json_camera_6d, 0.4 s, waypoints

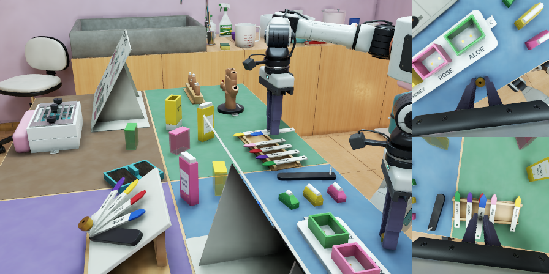R 189 -24 1172, 1 91 40, -25 -39 89, 17. L 358 196 814, 1 92 40, 22 -39 89, 25. Base. Camera 1342, -1 -92 -40
{"right": {"position": [0.189, -0.024, 1.172], "rotation": [-0.967, 0.111, -0.228, -0.253, -0.389, 0.886], "gripper": 0.017}, "left": {"position": [0.358, 0.196, 0.814], "rotation": [-0.974, -0.084, 0.209, 0.225, -0.390, 0.893], "gripper": 0.025}, "base": [0.000, 0.000, 0.000]}

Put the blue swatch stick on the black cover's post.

{"right": {"position": [0.224, 0.015, 1.083], "rotation": [-0.984, 0.081, -0.161, -0.179, -0.385, 0.905], "gripper": 0.000}, "left": {"position": [0.358, 0.197, 0.814], "rotation": [-0.974, -0.086, 0.208, 0.225, -0.390, 0.893], "gripper": 0.000}, "base": [0.000, 0.000, 0.000]}
